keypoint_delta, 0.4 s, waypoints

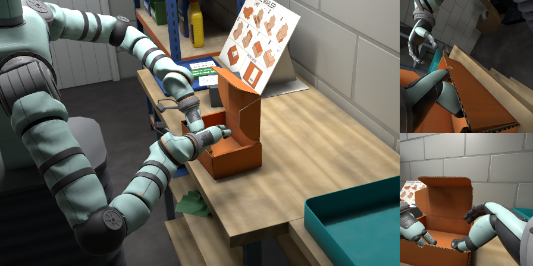R -16 681 1187, 6 61 79, 92 -34 19, 50, tips 13 8 104, 18 70 105, 3 71 106. L -45 783 1319, 25 97 5, -29 3 96, 50, tips 12 -8 104, 17 -70 105, 4 -71 106. Base. Camera 1659, -3 49 87, 100 7 0

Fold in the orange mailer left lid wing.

R505477520487548432465533489t500500500i500500500m500501499 L501468508499499506501500497t503503500i501500500m500500500 B500499500
